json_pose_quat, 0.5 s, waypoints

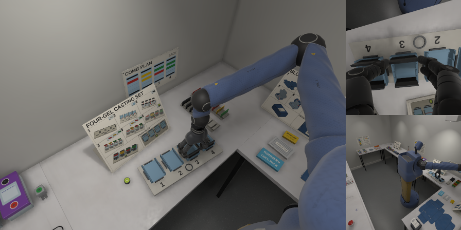R 561 -254 77, -2 0 -100, 17 99 -1, 75, tips 0 -46 176, 15 45 179, -15 57 178. Base. Camera 196 169 1001, 51 -38 -77, -55 -83 5
{"arm": {"position": [0.561, -0.254, 0.077], "rotation": [0.011, -0.084, -0.996, 0.002], "gripper": 0.075, "thumb": [0.000, -0.046, 0.176], "index": [0.015, 0.045, 0.179], "middle": [-0.015, 0.057, 0.178]}, "base": [0.000, 0.000, 0.000]}

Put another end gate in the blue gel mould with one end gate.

{"arm": {"position": [0.562, -0.255, 0.065], "rotation": [0.011, -0.083, -0.996, -0.004], "gripper": 0.060, "thumb": [0.000, -0.037, 0.175], "index": [0.015, 0.031, 0.177], "middle": [-0.015, 0.058, 0.178]}, "base": [0.000, 0.000, -0.001]}
